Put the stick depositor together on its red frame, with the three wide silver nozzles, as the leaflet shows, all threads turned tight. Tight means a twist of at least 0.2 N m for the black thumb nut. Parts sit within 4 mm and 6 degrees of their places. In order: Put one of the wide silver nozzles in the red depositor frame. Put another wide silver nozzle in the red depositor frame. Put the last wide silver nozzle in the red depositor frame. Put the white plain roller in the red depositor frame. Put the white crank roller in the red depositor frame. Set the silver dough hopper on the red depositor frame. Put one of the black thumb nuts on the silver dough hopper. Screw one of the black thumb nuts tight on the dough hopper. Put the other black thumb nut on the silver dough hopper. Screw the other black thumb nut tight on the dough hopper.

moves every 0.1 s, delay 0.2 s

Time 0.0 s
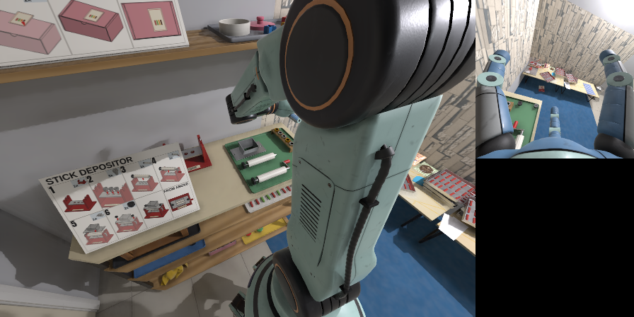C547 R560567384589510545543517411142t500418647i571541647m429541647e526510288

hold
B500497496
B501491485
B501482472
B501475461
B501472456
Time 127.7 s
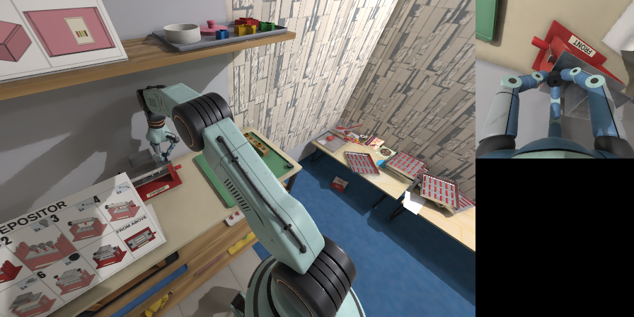C547 R419636386487599492417485446020t500481645i518508646m488509644e483554328

R500499500500504500500
R500499500500504500500
R500499500500504500500
R500499500500505500500
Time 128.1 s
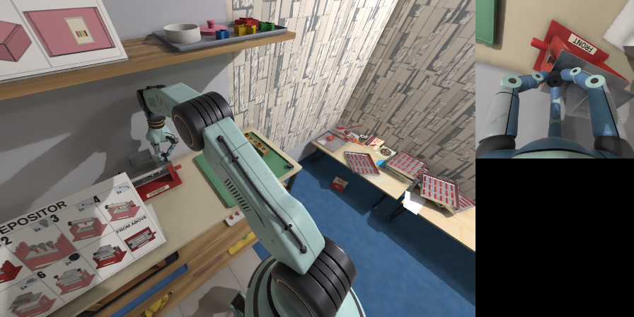C547 R419636387487599493414485451020t500481645i518508646m487509644e484553328

R500499500500505501500
R500499500500504501500i468486478
R500499500500504500500
R500499500500504500500m520483485
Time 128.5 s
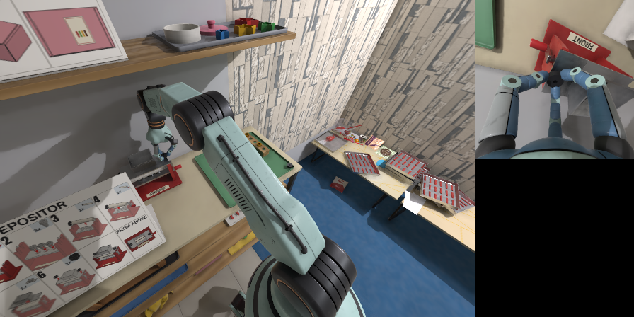C547 R419636387486599494411485456020t500481645i518508646m488509644e484552328

R500499500500505500500
R500499500500505500500
R500499500500504500500
R500499500500504500500
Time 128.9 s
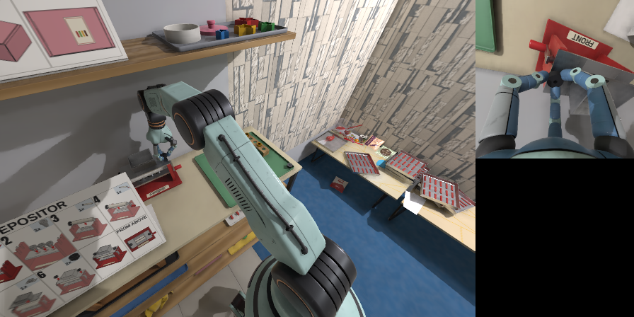C547 R419636387486599494409485461020t500481645i518509646m487509645e484552327

R500499500500505500500
R500499500500505500500
R500499500500504500500
R500499500500504500500
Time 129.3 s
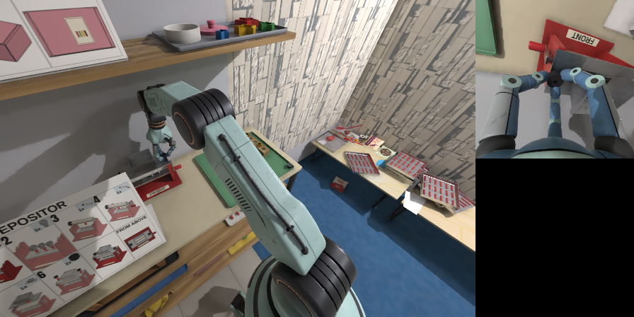C547 R419636387486599495407485467020t500481645i518509646m487509645e484551327

hold
hold
hold
Rt501522488i467487477m519482485
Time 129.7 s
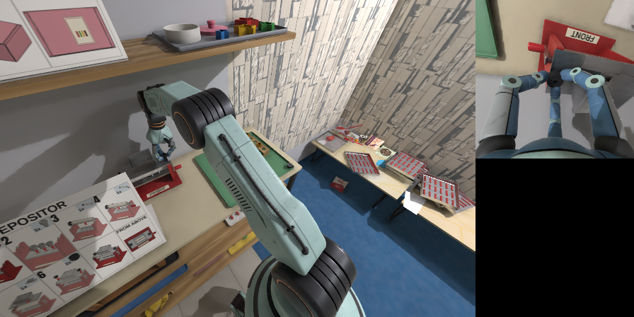C547 R419636387486599496406485471020t500481645i518509646m487509645e485551327

hold
R500498500
hold
hold
Rt501512495i482492491m510491494
